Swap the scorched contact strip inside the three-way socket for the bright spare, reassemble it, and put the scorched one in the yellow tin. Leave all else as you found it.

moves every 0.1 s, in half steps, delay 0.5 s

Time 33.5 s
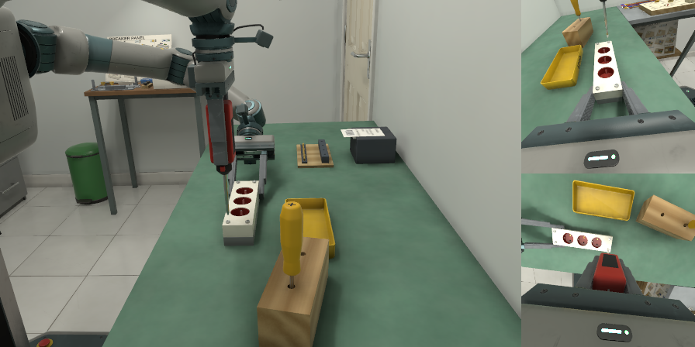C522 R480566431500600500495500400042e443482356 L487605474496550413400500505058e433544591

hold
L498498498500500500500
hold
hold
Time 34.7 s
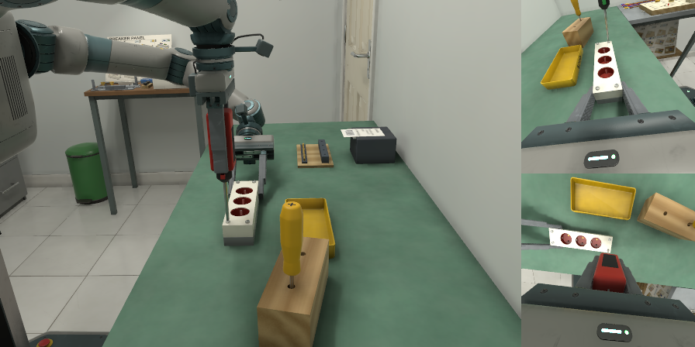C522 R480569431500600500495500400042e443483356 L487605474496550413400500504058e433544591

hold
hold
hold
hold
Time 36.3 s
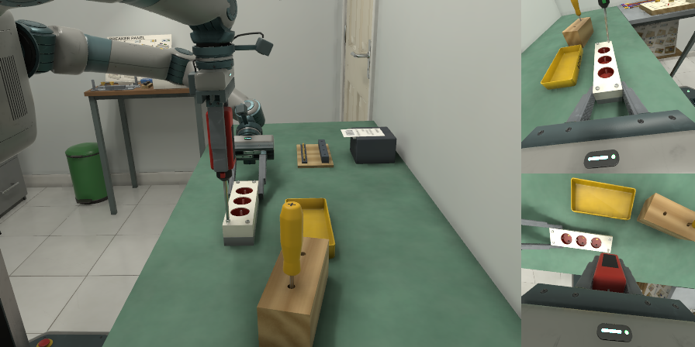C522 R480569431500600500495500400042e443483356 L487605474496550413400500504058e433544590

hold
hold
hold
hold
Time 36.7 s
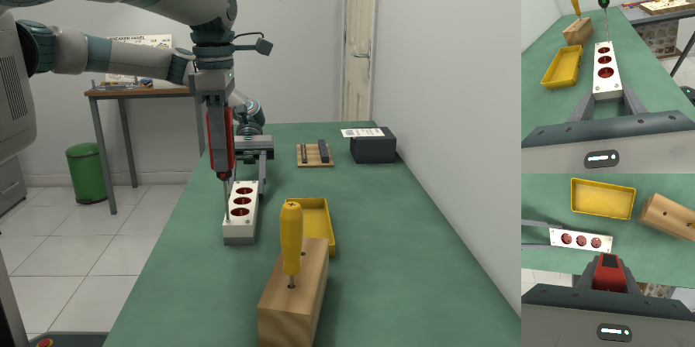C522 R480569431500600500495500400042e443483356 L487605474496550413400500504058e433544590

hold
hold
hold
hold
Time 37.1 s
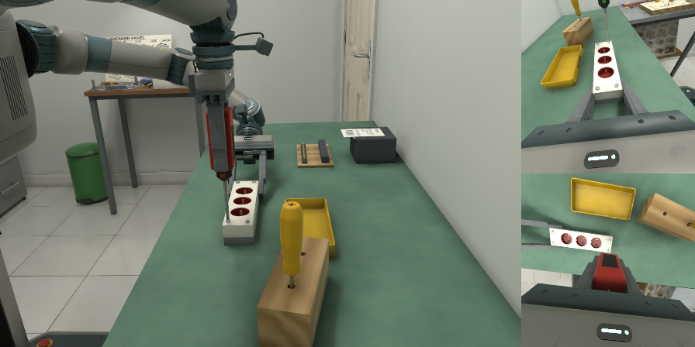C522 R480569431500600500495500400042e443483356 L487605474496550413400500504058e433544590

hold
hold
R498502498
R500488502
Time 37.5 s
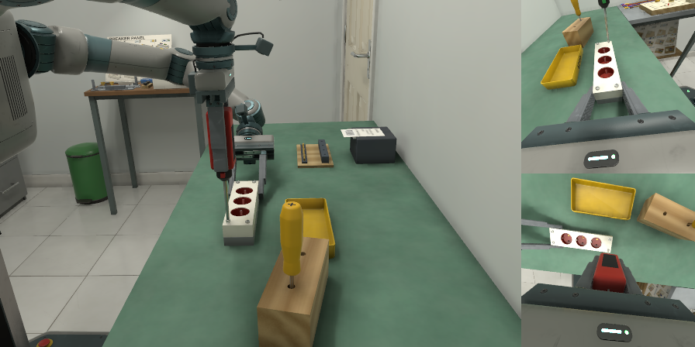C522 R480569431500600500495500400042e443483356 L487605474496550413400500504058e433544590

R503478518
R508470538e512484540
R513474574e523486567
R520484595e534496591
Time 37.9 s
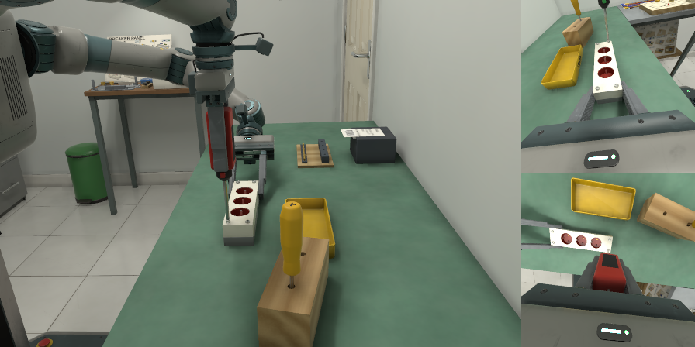C522 R480569431500600500495500400042e443483356 L487605474496550413400500504058e433544590

R525494613e539504610
R529496619
R529498619
R527496619
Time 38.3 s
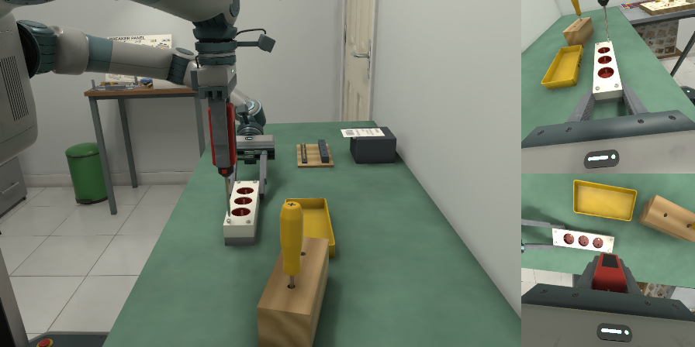C522 R481566434500600500495500400042e444482359 L487605474496550413400500504058e433544591

R525496615
R525498605
R519504581e510518590
R512510554
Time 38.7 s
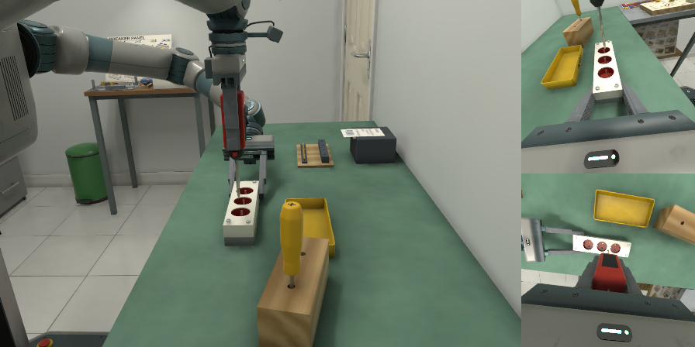C522 R486565452499600500495500400042e449481376 L487605474496550413400500504058e433544591

R505510528
hold
hold
hold
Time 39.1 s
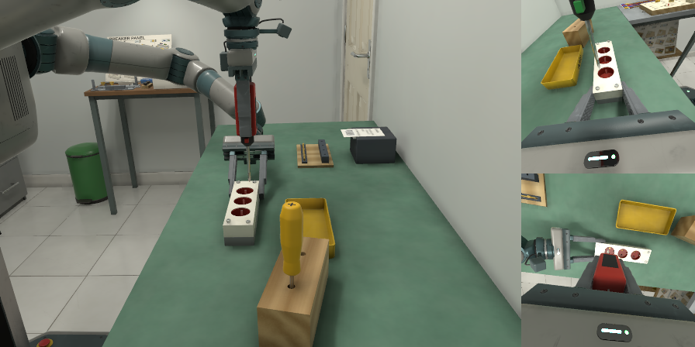C522 R491565474499600500495500400042e453485400 L487605474496550413400500504058e433544591

hold
hold
hold
hold
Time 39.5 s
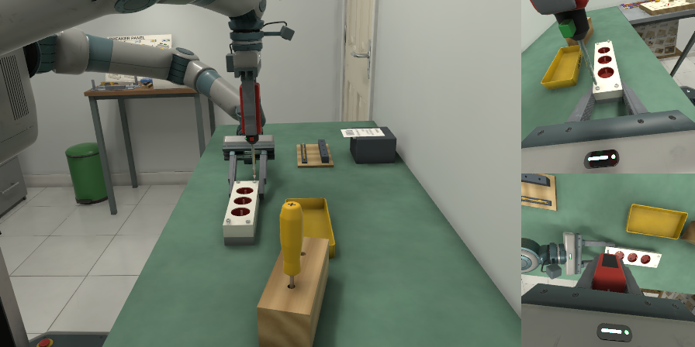C522 R492567480500600500495500400042e454486404 L487605474496550413400500504058e433544591

hold
R498498496
R498500496
R496506496
R496510498
R496514498
R498514498
R498512498
R498510498
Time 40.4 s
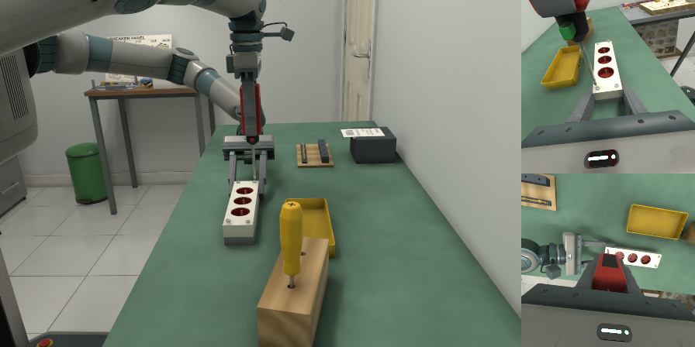C522 R492567479500600500495500400042e454486404 L487605474496550413400500504058e433544591

hold
hold
hold
hold
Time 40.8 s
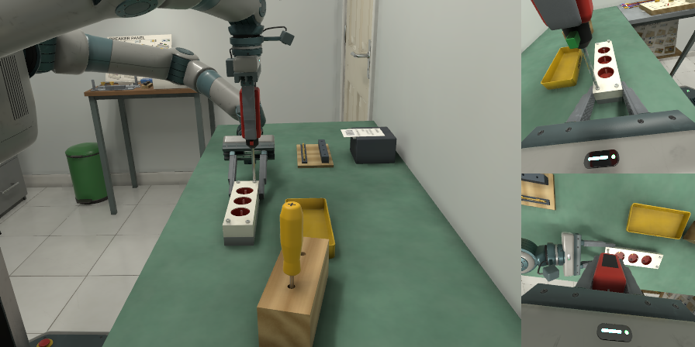C522 R492569479500600500495500400042e454487403 L487605474496550414400500504058e433544590

hold
hold
hold
hold
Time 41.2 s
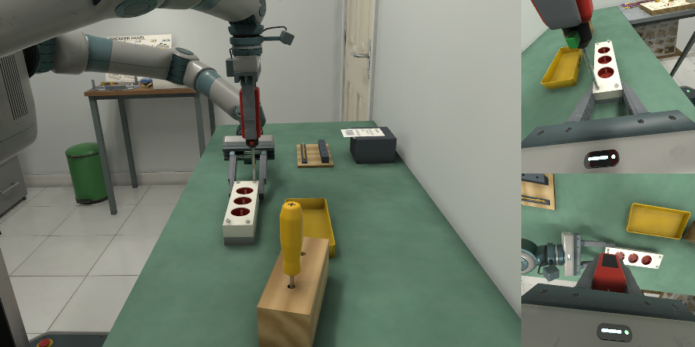C522 R492569479500600500495500400042e454488404 L487605474496550414400500504058e433544590

hold
hold
hold
hold
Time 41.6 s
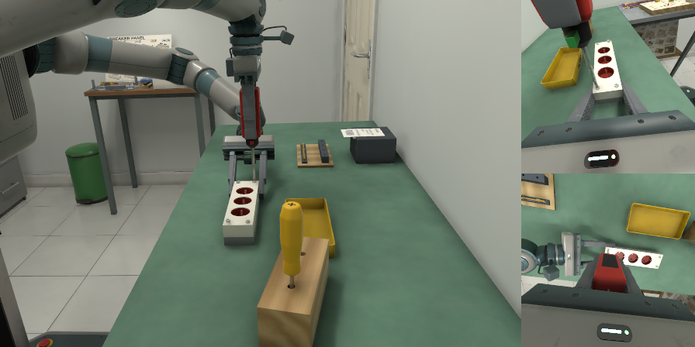C522 R492569479500600500495500400042e454488404 L487605474496550414400500504058e433544590

hold
hold
hold
hold
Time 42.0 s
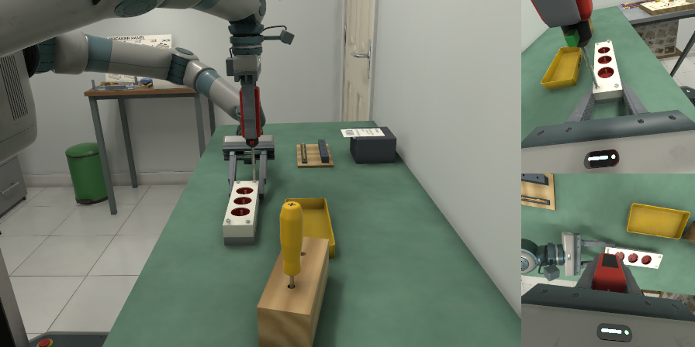C522 R492569479500600500495500400042e454487404 L487605474496550414400500504058e433544590

hold
hold
hold
hold
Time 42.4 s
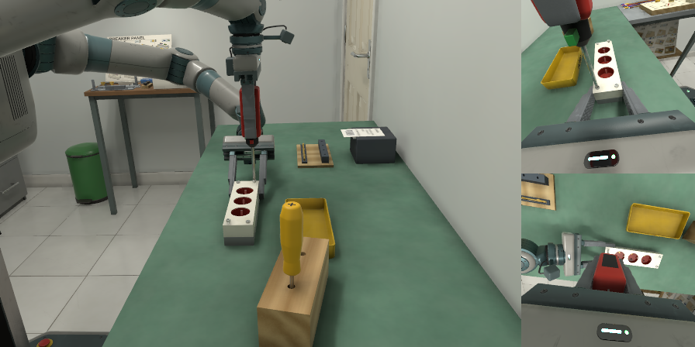C522 R492569479500600500495500400042e454487404 L487605474496550414400500504058e433544590

hold
hold
hold
hold
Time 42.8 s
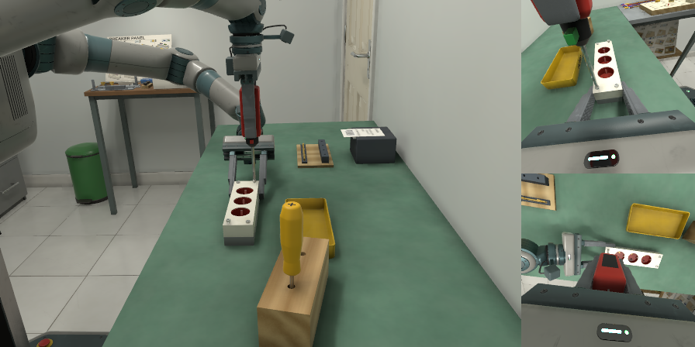C522 R492569479500600500495500400042e454487404 L487605475496550414400500504058e433544590

hold
hold
hold
hold
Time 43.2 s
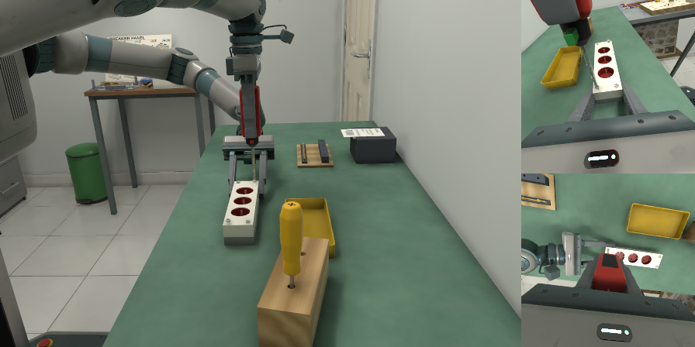C522 R492569479500600500495500400042e454487404 L487605475496550414400500504058e433544590

hold
R498500498
R496484498
R476476499
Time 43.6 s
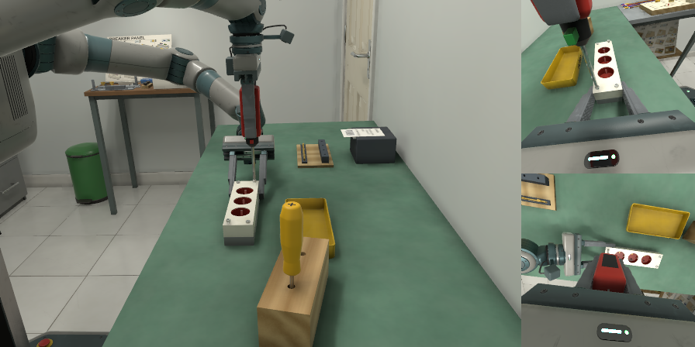C522 R492569479500600500495500400042e454487404 L487605475496550414400500504058e433544590

R454470500
R444484500
R448500500
R466506499
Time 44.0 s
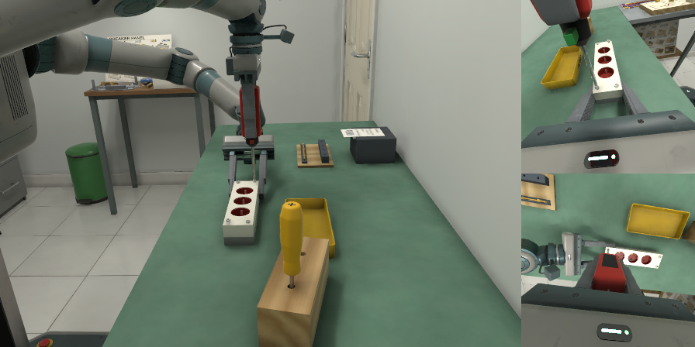C522 R492569479500600500495500400042e454487404 L487605474496550414400500504058e433544590

hold
hold
hold
hold
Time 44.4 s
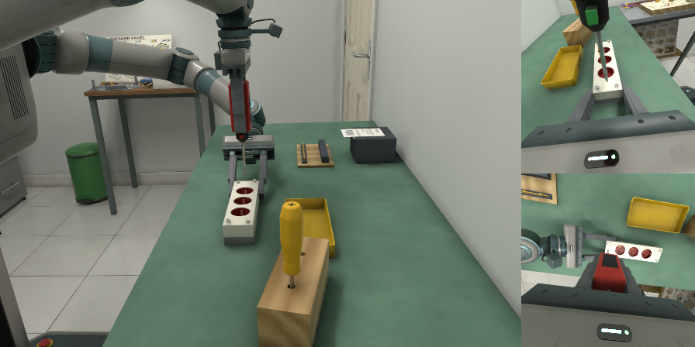C522 R485566480501600500495500400042e453484402 L487605474496550414400500504058e433544591

hold
hold
hold
hold
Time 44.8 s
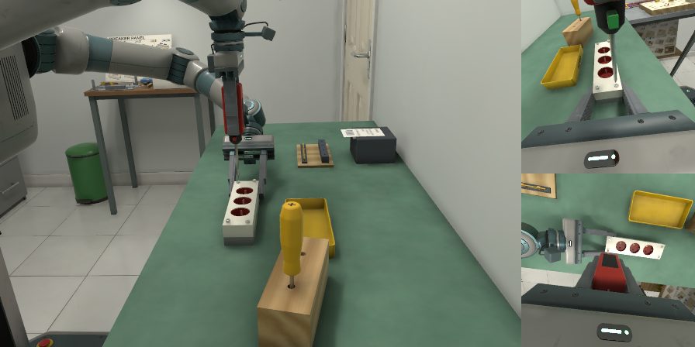C522 R482567480500600500495500400042e453483401 L487605474496550414400500504058e433544591

hold
R498504498
R498510498498500500500
R496512498
R496512498e502508508
R498512498e502508506
R498512498e502510504
R498512496e502508504
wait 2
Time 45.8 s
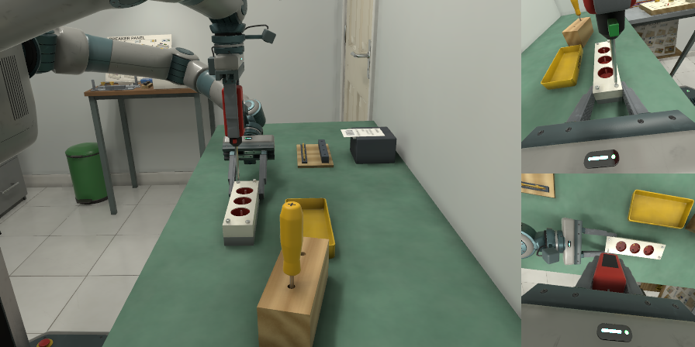C522 R482569480500600499495499400042e453485401 L487605474496550414400500504058e433544590

hold
hold
hold
hold
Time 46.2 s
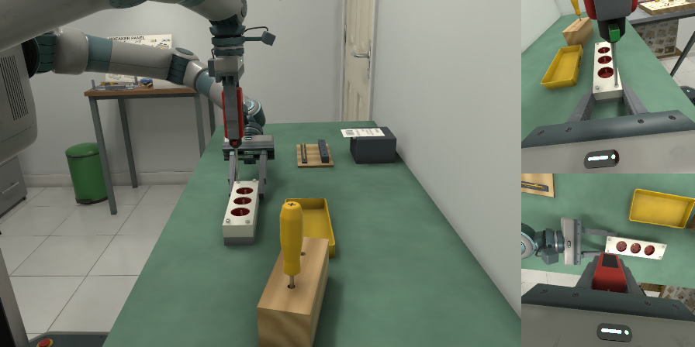C522 R482569480500600500495500400042e453484402 L487605474496550414400500504058e433544590

hold
hold
hold
hold
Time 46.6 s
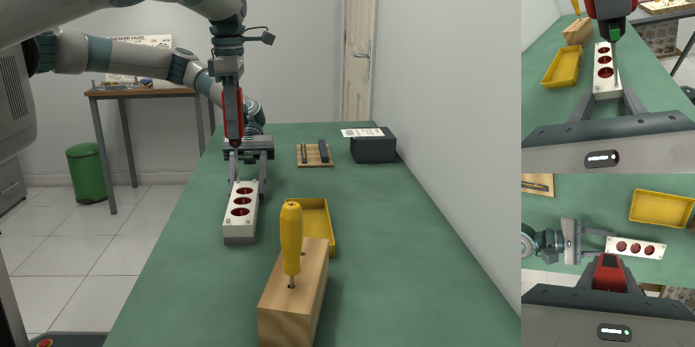C522 R482569480500600500495500400042e453484402 L487605474496550414400500504058e433544590

hold
hold
hold
hold
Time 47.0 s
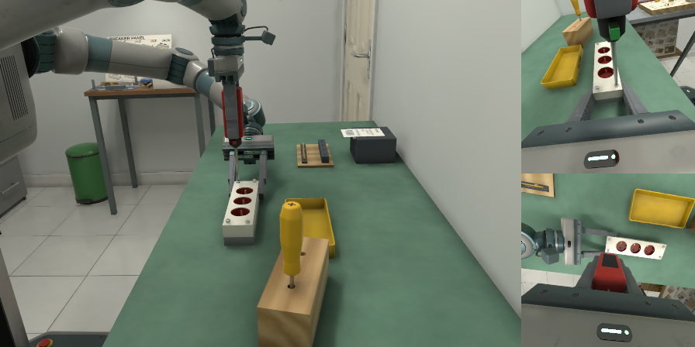C522 R482569480500600500495500400042e453484402 L487605474496550414400500504058e433544590

hold
hold
hold
hold
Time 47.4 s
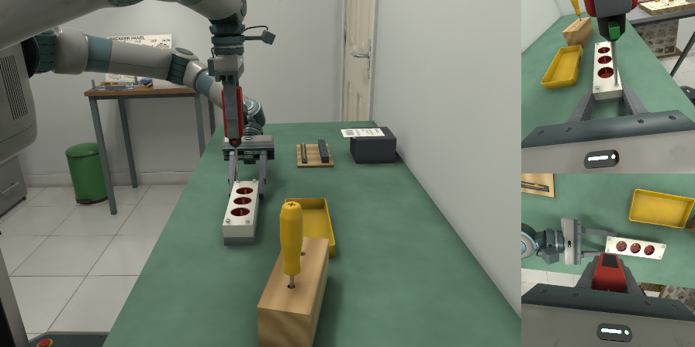C522 R482569480500600500495500400042e453484402 L487605474496550414400500504058e433544590

hold
hold
hold
hold
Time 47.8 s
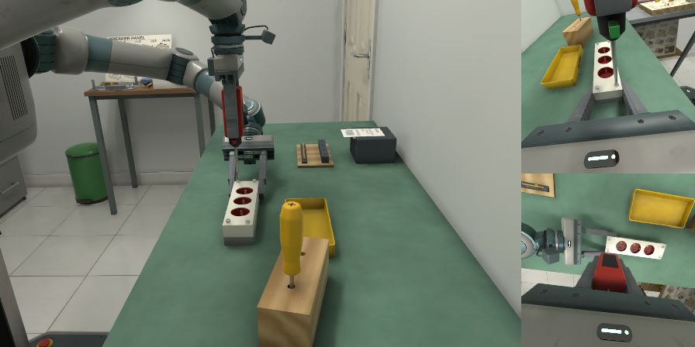C522 R482568480500600500495500400042e453484402 L487605474496550414400500504058e433544590

hold
hold
hold
hold
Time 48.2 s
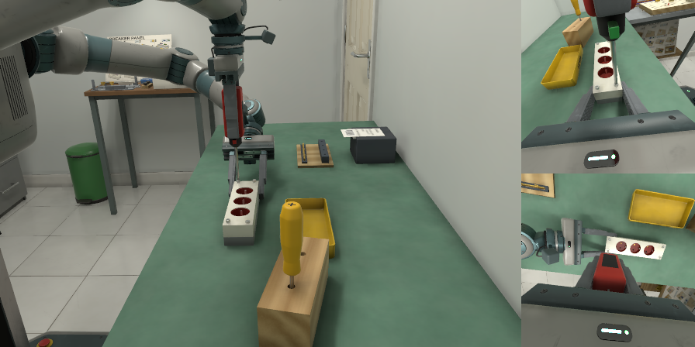C522 R482569480500600500495500400042e453484402 L487605474496550414400500504058e433544590

hold
hold
hold
R498514498
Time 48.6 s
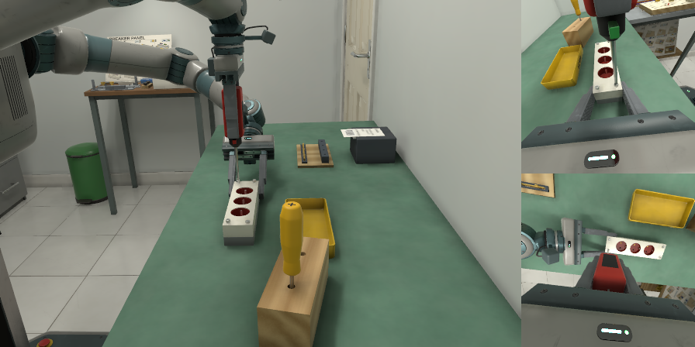C522 R482569480500600500495500400042e453484402 L487605474496550414400500504058e433544590

R498502498
R500488494
R501478480
R504470458
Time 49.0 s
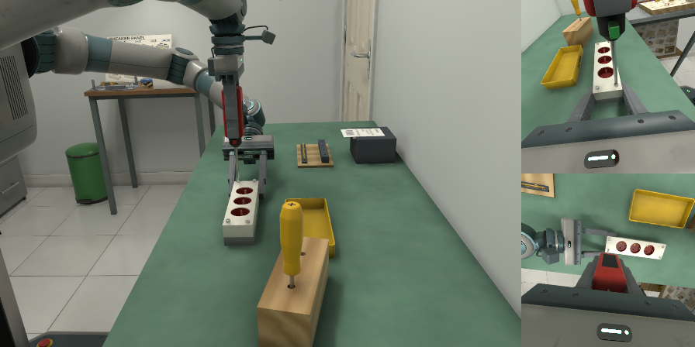C522 R482569480500600500495500400042e453484402 L487605474496550414400500504058e433544590

R507474424
R510484399
R513492383e490500400
R515496375e486504397
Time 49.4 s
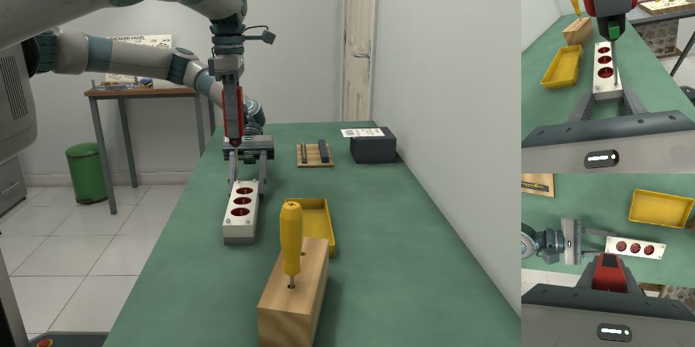C522 R482568480500600499495499400042e453484402 L487605474496550414400500504058e433544590

R513496373e480502399
R513496375e478506401
R513496381500500500500e476508407
R511498389e476510417
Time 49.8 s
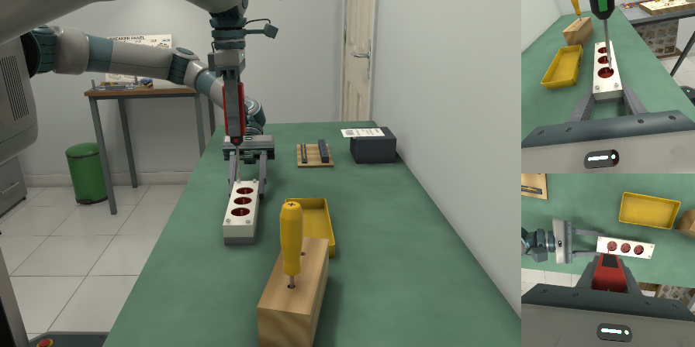C522 R484565469500600499495499400042e452482392 L487605474496550414400500504058e433544590

R508506414e481512439
R505510440e488514460
R503508468e497512482
R499504486e500508492
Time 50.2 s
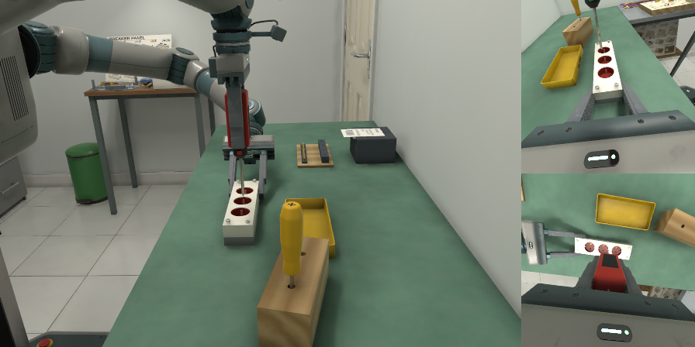C522 R487565448500600500495500400042e449482373 L487605474496550414400500504058e433544591

Re502504502
hold
hold
hold
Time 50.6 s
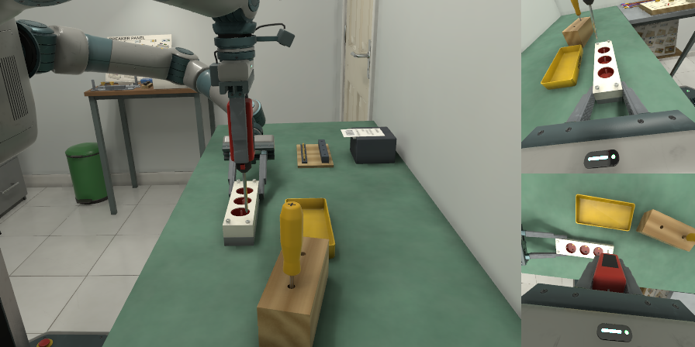C522 R490566432500600500495500400042e445483360 L487605474496550414400500504058e433544591

hold
hold
hold
hold
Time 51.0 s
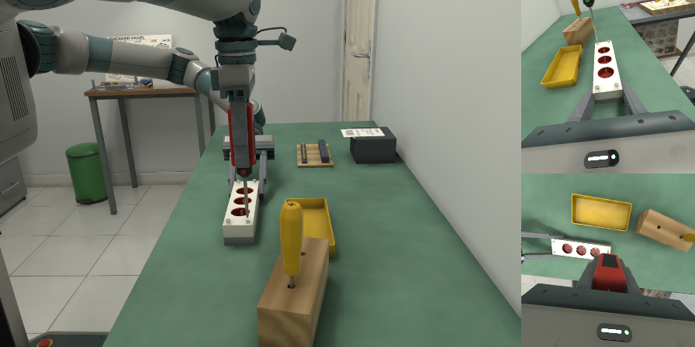C522 R490567430500600500495500400042e445484359 L487605474496550414400500504058e433544591

hold
R498502500
R498508500
R498512498
R498512498
R498512498
R498512498
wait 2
R498510498
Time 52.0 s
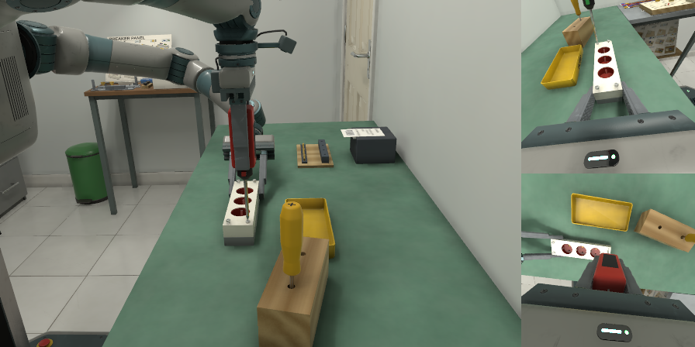C522 R490568430500600500495500400042e445485359 L487605474496550414400500504058e433544591

hold
hold
hold
hold
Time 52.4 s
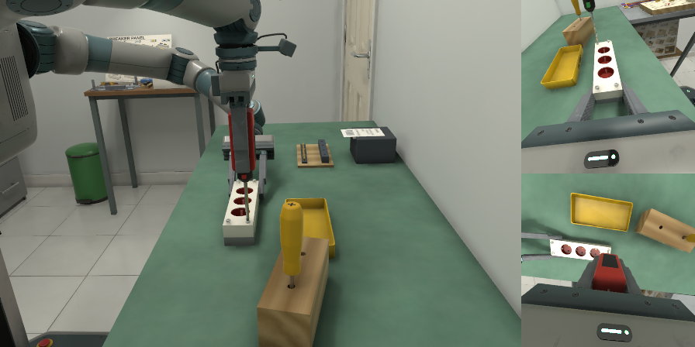C522 R490569430500600500495500400042e445485359 L487605474496550414400500504058e433544591

hold
hold
hold
hold
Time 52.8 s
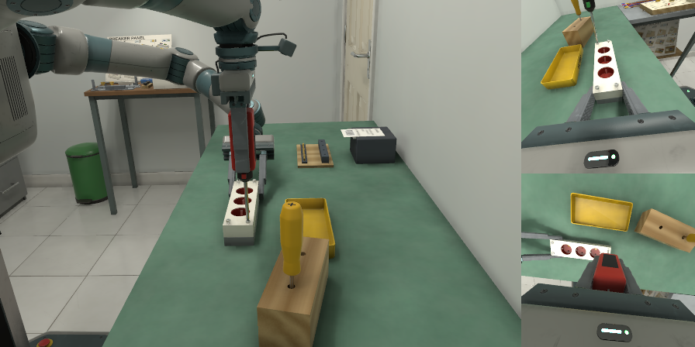C522 R490569431500600500495500400042e445485360 L487605474496550414400500504058e433544591

hold
hold
hold
hold
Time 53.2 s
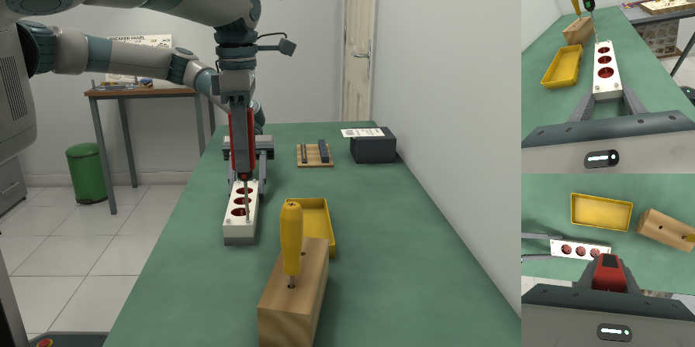C522 R490569431500600500495500400042e445485360 L487605474496550414400500504058e433544591

hold
hold
hold
hold
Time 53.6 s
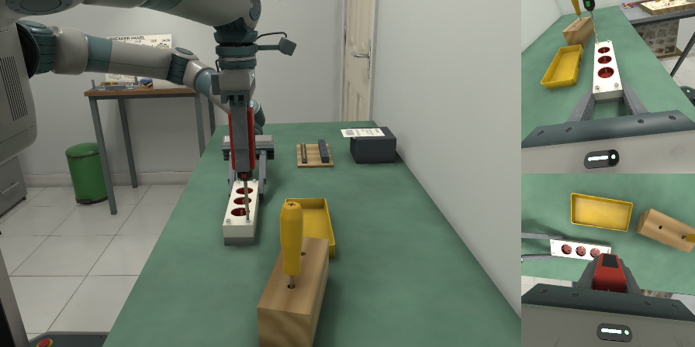C522 R490569431500600500495500400042e445485360 L487605474496550414400500504058e433544590

hold
hold
hold
hold
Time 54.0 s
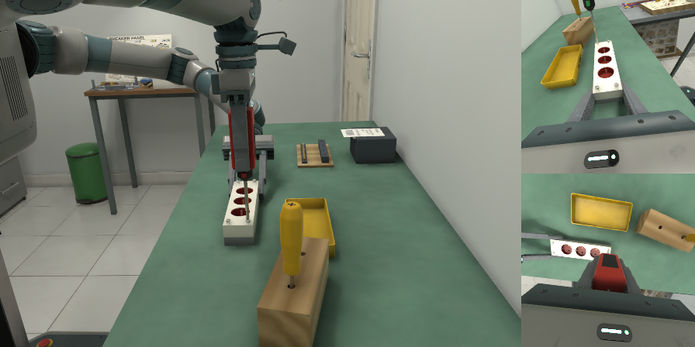C522 R490569431500600500495500400042e445485360 L487605474496550414400500504058e433544590

hold
hold
hold
hold
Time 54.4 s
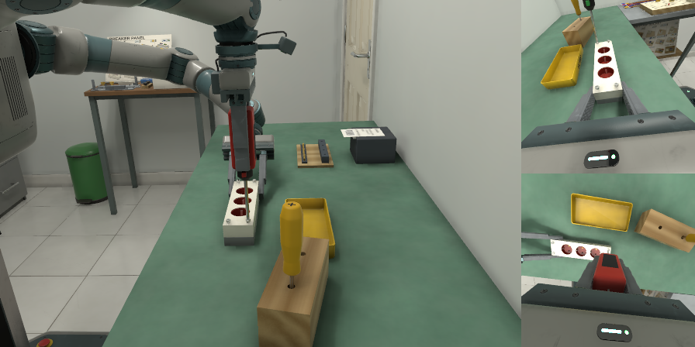C522 R490569431500600500495500400042e445485360 L487605474496550414400500504058e433544590

hold
hold
hold
hold
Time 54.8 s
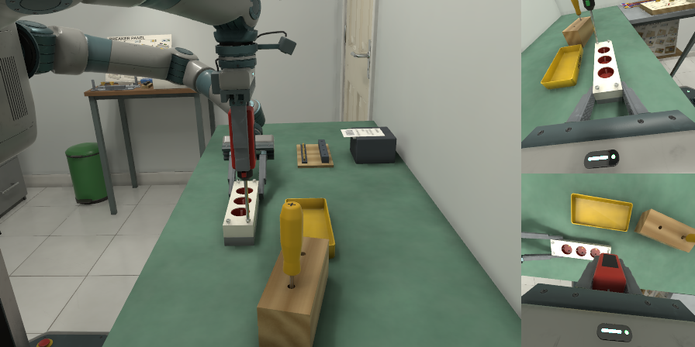C522 R490569431500600500495500400042e445485360 L487605474496550414400500504058e433544590

hold
hold
hold
hold
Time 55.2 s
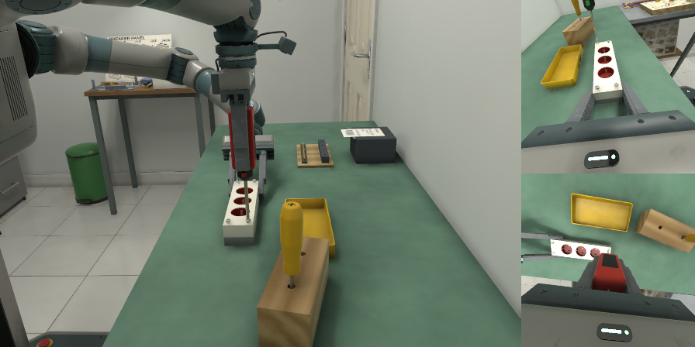C522 R490569431500600500495500400042e445485360 L487605474496550414400500504058e433544590

hold
hold
R498500498
R498482498
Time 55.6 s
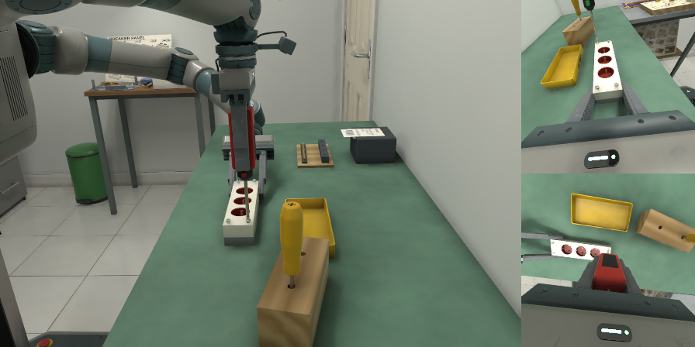C522 R490569431500600500495500400042e445485360 L487605474496550414400500504058e433544590

R498458498
R500434496 L498498498500500500522
R502434490500508500500e488470499
R505448484502518500500e490474498
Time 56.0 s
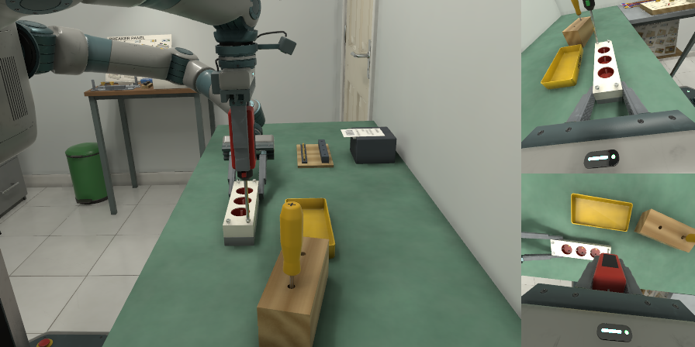C522 R490569431500600500495500400042e445485360 L487605474496550414400500504058e433544591

R511466476500532500500
R513476469500540500500
R517480465500544500500
R517484465500546500500 L498494500
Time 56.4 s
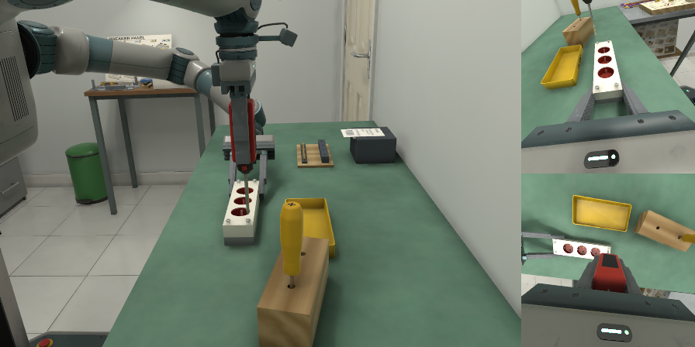C522 R490564430500600500495500400042e444483359 L487605474496550414400500504060e433544591

R516486463500546500500 L496476498
R516486463500546500500 L498456496e506474502
R516486463500546498500 L498448490506500500500e514456497
R519486465500546498500 L497452484512500499500e525442487
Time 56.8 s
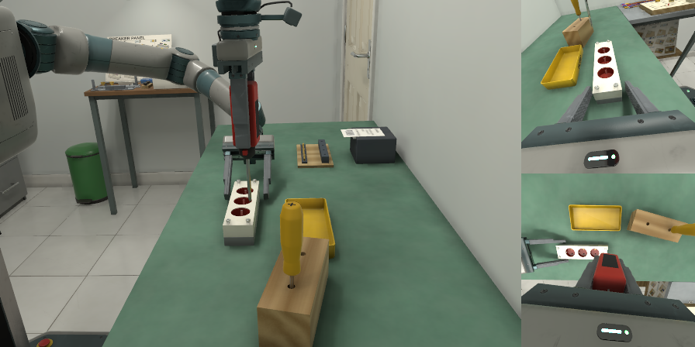C522 R492557427500600500480500402042e442478358 L487605474496550414400500504080e433544591

R518488463500546498500 L495464478524500499500
R518492463500546500500 L495476476536502496500
R518494463500546500500e496498496 L497484474542502496500
R518496463500546500500e496496498 L497490474546500496500
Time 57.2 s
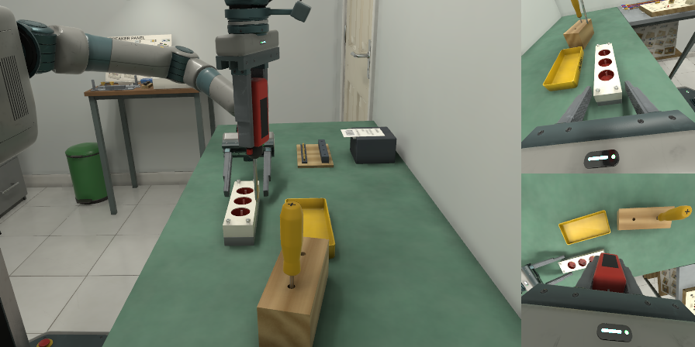C522 R496555421499600500453500411042e441477356 L487602474496550414400500504080e433542591

R516496463500546498500e496498496 L497492472546500498500
R516496463500546498500e498500498 L497490472548500498500
R516498463500546500500e500502498 L497490472548500498500
R516500463500546500500e502504500 L497490472548500496500
